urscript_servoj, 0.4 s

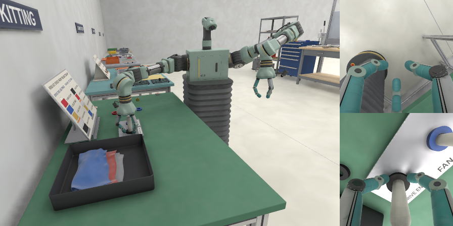R joints 82 56 -76 60 -135 115 37, 551 -515 31, 0 1 -100, -31 95 1, 41, tips 0 -24 146, 26 17 147, -26 16 147. L joints 131 42 -128 117 -98 79 43, 468 221 140, 17 0 -99, 99 0 17, 38, tips 0 27 146, 23 -13 146, -23 -13 146. Torso joints 314. Base. Camera 1505 -348 481, -93 4 -37, 6 100 -5
servoj([1.4374, 0.9736, -1.3335, 1.0446, -2.3642, 2.0144, 0.6455]) # right
rq_move(181) # right
set_thumb([0.000, -0.024, 0.146]) # right
set_index([0.026, 0.017, 0.147]) # right
set_middle([-0.026, 0.016, 0.147]) # right
servoj([2.2862, 0.7268, -2.2275, 2.0437, -1.7115, 1.3711, 0.7429]) # left
rq_move(188) # left
set_thumb([0.000, 0.027, 0.146]) # left
set_index([0.023, -0.013, 0.146]) # left
set_middle([-0.023, -0.013, 0.146]) # left
set_torso([0.314])
set_base([0.000, 0.000, 0.0000])

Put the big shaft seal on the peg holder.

servoj([1.4370, 0.9717, -1.3340, 1.0415, -2.3646, 2.0125, 0.6450]) # right
rq_move(165) # right
set_thumb([0.000, -0.030, 0.147]) # right
set_index([0.030, 0.020, 0.147]) # right
set_middle([-0.030, 0.019, 0.147]) # right
set_thumb([0.000, 0.028, 0.146]) # left
set_middle([-0.024, -0.013, 0.146]) # left
set_base([0.000, 0.000, 0.0001])
